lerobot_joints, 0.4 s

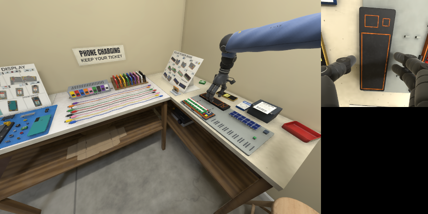R joints 118 13 -125 74 -71 34 6, 922 -79 54, -1 0 -100, -79 62 1, 82, tips 0 -53 176, 15 52 178, -15 52 178. Torso joints 445. Camera 138 30 475, 74 31 -60, 38 -92 0
{"j1.pos": 118.2, "j2.pos": 13.3, "j3.pos": -124.6, "j4.pos": 73.8, "j5.pos": -71.2, "j6.pos": 34.0, "j7.pos": 5.8, "grip.pos": 54, "thumb_x.pos": 0.0, "thumb_y.pos": -52.9, "thumb_z.pos": 176.5, "index_x.pos": 15.2, "index_y.pos": 51.9, "index_z.pos": 178.0, "middle_x.pos": -15.2, "middle_y.pos": 51.9, "middle_z.pos": 178.3, "t1.pos": 444.8}

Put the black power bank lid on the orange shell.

{"j1.pos": 117.8, "j2.pos": 13.4, "j3.pos": -124.5, "j4.pos": 74.1, "j5.pos": -70.9, "j6.pos": 33.3, "j7.pos": 6.2, "grip.pos": 54, "thumb_x.pos": 0.0, "thumb_y.pos": -52.8, "thumb_z.pos": 176.6, "index_x.pos": 15.2, "index_y.pos": 51.8, "index_z.pos": 178.1, "middle_x.pos": -15.2, "middle_y.pos": 51.8, "middle_z.pos": 178.4, "t1.pos": 444.8}
